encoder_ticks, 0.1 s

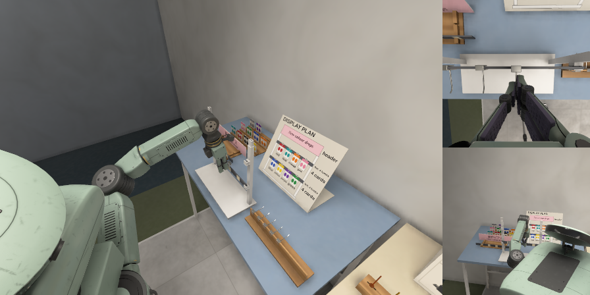R joints -108 110 75 87 72 94 -4, 521 470 163, 17 8 -98, 34 -94 -1, 1. Torso joints 600. Base. Camera 449 -167 747, 9 80 -60, 98 -16 -7
820,3299,2900,3043,2863,3120,2000,1,600,0,0,2048

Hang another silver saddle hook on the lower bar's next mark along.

819,3301,2906,3054,2873,3115,1995,0,600,0,0,2048
